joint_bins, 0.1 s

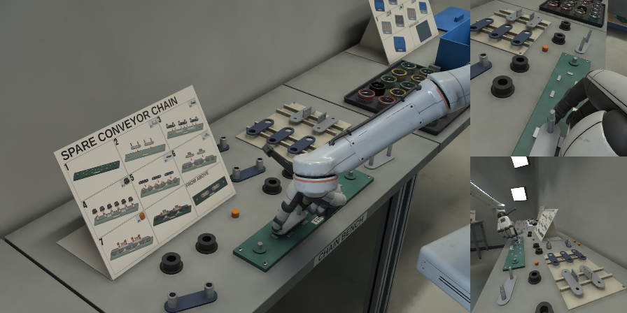R joints -74 22 97 -66 100 135, 361 449 47, 36 16 -92, 31 -95 -4, 58, tips 21 12 177, 21 118 178, 9 64 89, -15 61 79, -31 59 72. Torso joints 414. Base. Camera -556 1233 968, 70 -47 -54, -54 -84 3

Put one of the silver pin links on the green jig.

129 128 129 128 127 128 80 128 128 128 128 128 128 128 128 128 128 128 128 128 128 128 128 128 128 128
